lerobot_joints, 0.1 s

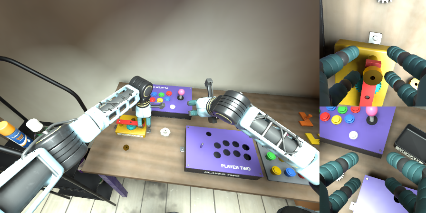R joints 17 49 -30 132 25 -81 136, 492 -210 218, 65 4 -76, 6 -100 0, 33, tips 19 -25 131, 19 24 131, -19 24 131, -19 -24 131. L joints 58 0 -65 51 50 -87 40, 538 10 80, -1 0 -100, -100 9 1, 32, tips 18 24 131, 19 -24 131, -19 -24 131, -19 24 131. Torso joints 786. Base. Head -7 50. Camera 130 -11 681, 63 -8 -77, -12 -99 0
{"right_j1.pos": 16.6, "right_j2.pos": 49.2, "right_j3.pos": -29.8, "right_j4.pos": 131.8, "right_j5.pos": 24.8, "right_j6.pos": -81.1, "right_j7.pos": 136.1, "right_grip.pos": 29, "right_thumb_x.pos": 18.6, "right_thumb_y.pos": -24.5, "right_thumb_z.pos": 131.4, "right_index_x.pos": 18.6, "right_index_y.pos": 24.2, "right_index_z.pos": 131.2, "right_middle_x.pos": -18.6, "right_middle_y.pos": 24.1, "right_middle_z.pos": 130.9, "right_ring_x.pos": -18.6, "right_ring_y.pos": -24.3, "right_ring_z.pos": 131.4, "left_j1.pos": 57.6, "left_j2.pos": -0.3, "left_j3.pos": -64.8, "left_j4.pos": 50.9, "left_j5.pos": 49.9, "left_j6.pos": -87.0, "left_j7.pos": 40.0, "left_grip.pos": 29, "left_thumb_x.pos": 18.5, "left_thumb_y.pos": 24.4, "left_thumb_z.pos": 131.1, "left_index_x.pos": 18.6, "left_index_y.pos": -24.1, "left_index_z.pos": 130.9, "left_middle_x.pos": -18.6, "left_middle_y.pos": -24.4, "left_middle_z.pos": 131.3, "left_ring_x.pos": -18.6, "left_ring_y.pos": 23.6, "left_ring_z.pos": 130.9, "t1.pos": 785.7, "forward.pos": 0.0, "left.pos": 0.0, "turn_left.pos": 0.0, "pan.pos": -6.9, "tilt.pos": 50.3}

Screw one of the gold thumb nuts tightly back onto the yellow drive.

{"right_j1.pos": 16.6, "right_j2.pos": 49.2, "right_j3.pos": -29.8, "right_j4.pos": 131.9, "right_j5.pos": 24.8, "right_j6.pos": -81.1, "right_j7.pos": 136.1, "right_grip.pos": 29, "right_thumb_x.pos": 18.6, "right_thumb_y.pos": -24.6, "right_thumb_z.pos": 131.4, "right_index_x.pos": 18.6, "right_index_y.pos": 24.3, "right_index_z.pos": 131.1, "right_middle_x.pos": -18.6, "right_middle_y.pos": 23.9, "right_middle_z.pos": 131.6, "right_ring_x.pos": -18.6, "right_ring_y.pos": -24.4, "right_ring_z.pos": 131.3, "left_j1.pos": 57.2, "left_j2.pos": -2.9, "left_j3.pos": -59.9, "left_j4.pos": 46.1, "left_j5.pos": 45.5, "left_j6.pos": -86.8, "left_j7.pos": 76.7, "left_grip.pos": 29, "left_thumb_x.pos": 18.5, "left_thumb_y.pos": 24.0, "left_thumb_z.pos": 131.1, "left_index_x.pos": 18.6, "left_index_y.pos": -24.1, "left_index_z.pos": 130.9, "left_middle_x.pos": -18.6, "left_middle_y.pos": -23.9, "left_middle_z.pos": 130.5, "left_ring_x.pos": -18.6, "left_ring_y.pos": 23.5, "left_ring_z.pos": 130.9, "t1.pos": 785.8, "forward.pos": 0.0, "left.pos": -0.2, "turn_left.pos": 0.0, "pan.pos": -6.8, "tilt.pos": 50.3}
